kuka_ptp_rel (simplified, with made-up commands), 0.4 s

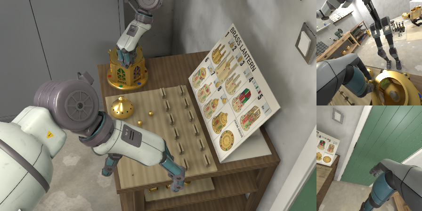R joints 79 97 -54 132 67 -81 64, 491 -488 429, 0 -1 -100, 90 -44 0, 119, tips 21 -14 152, 30 130 154, 6 130 155. L joints 100 38 -110 83 129 -76 -107, 636 156 140, 0 -1 -100, 77 64 0, 3, tips 21 -42 152, 24 -74 154, 9 -56 79. Torso joints 543. Base. Camera 382 -878 1109, 22 62 -75, 95 -32 2

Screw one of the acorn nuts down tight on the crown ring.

R: PTP_REL {A1 0.01, A2 0.05, A3 0.00, A4 0.05, A5 0.01, A6 0.01, A7 0.02}
L: PTP_REL {A1 0.13, A2 -0.09, A3 0.18, A4 0.10, A5 -0.20, A6 -0.75, A7 -0.59}
L: GRIP(4.8)
L: SET_thumb({thumb_x -0.4, thumb_y 10.1, thumb_z 2.5})
L: SET_index({index_x -1.7, index_y -11.7, index_z 2.9})
